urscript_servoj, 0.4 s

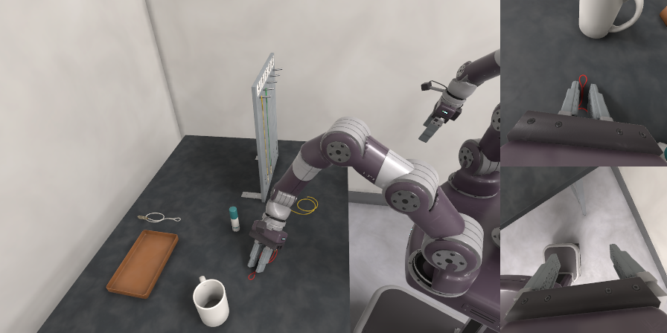R joints 51 -19 2 144 23 46 107, 242 -311 189, 32 5 -95, 14 -99 -1, 94. L joints 7 43 8 101 114 -45 138, 467 385 21, 0 66 -75, 100 -2 -2, 20. Torso joints 579. Base. Camera 89 765 789, 55 -58 -60, -77 -64 -9
servoj([0.8829, -0.3301, 0.0380, 2.5051, 0.3992, 0.8008, 1.8623]) # right
rq_move(0) # right
servoj([0.1201, 0.7454, 0.1423, 1.7669, 1.9825, -0.7937, 2.4031]) # left
rq_move(199) # left
set_torso([0.579])
set_base([0.000, 0.000, 0.0000])

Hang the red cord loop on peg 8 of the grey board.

servoj([0.8824, -0.3299, 0.0378, 2.5047, 0.3987, 0.8011, 1.8632]) # right
servoj([0.1239, 0.7471, 0.1470, 1.7657, 1.9750, -0.7893, 2.4085]) # left
set_base([0.000, 0.000, -0.0001])
